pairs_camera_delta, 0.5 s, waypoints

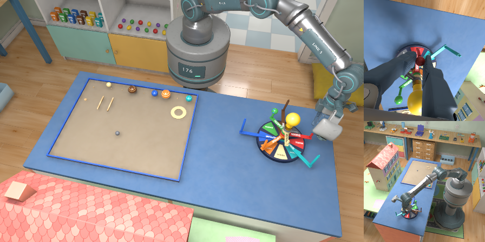R 510 34 1010, -5 67 74, -38 67 -63, 19. Base. Camera 1009, -1 -56 -83

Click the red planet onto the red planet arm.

position x=+2 y=+7 z=+10 rotation rx=-0.1 ry=+0.1 rz=-0.1 grip=-10 | base forward=+0 left=+0 turn_left=+0.0
